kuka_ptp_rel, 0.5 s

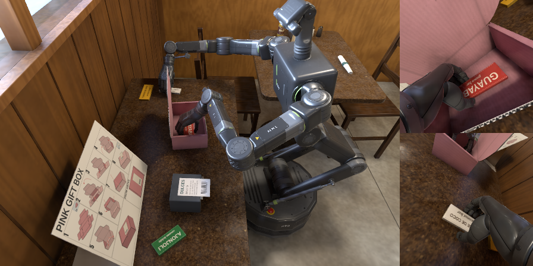R joints 79 44 -61 55 105 -79 -72, 611 -319 15, 1 1 -100, 25 97 1, 56, tips 15 10 124, 21 81 125, 4 81 125, -13 81 122, -27 83 110. L joints 81 25 -81 108 37 -88 78, 529 32 18, 2 0 -100, -100 1 -2, 45, tips 14 -13 124, 21 -74 125, 4 -74 125, -13 -74 122, -27 -70 109. Torso joints 173. Base. Camera 544 960 899, -5 -72 -70, -100 8 0

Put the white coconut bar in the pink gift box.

R: PTP_REL {A1 0.05, A2 -0.06, A3 -0.01, A4 -0.08, A5 -0.02, A6 -0.02, A7 0.00}
R: GRIP(28.1)
R: SET_thumb({thumb_x 0.9, thumb_y 4.5, thumb_z -1.0})
R: SET_index({index_x -0.5, index_y -5.9, index_z -0.8})
R: SET_middle({middle_x 0.0, middle_y -3.8, middle_z -0.3})
R: SET_ring({ring_x 0.0, ring_y -5.8, ring_z 0.1})
R: SET_little({little_x 0.1, little_y -8.2, little_z 0.1})
L: PTP_REL {A1 -0.04, A2 0.04, A3 -0.02, A4 -0.01, A5 -0.03, A6 0.07, A7 -0.01}
L: GRIP(55.2)
L: SET_thumb({thumb_x 0.0, thumb_y 10.8, thumb_z 0.5})
L: SET_index({index_x 0.1, index_y -10.1, index_z 0.6})
L: SET_middle({middle_x -0.1, middle_y -9.0, middle_z 0.7})
L: SET_ring({ring_x 0.0, ring_y -9.1, ring_z 0.4})
L: SET_little({little_x 0.1, little_y -8.0, little_z 0.0})
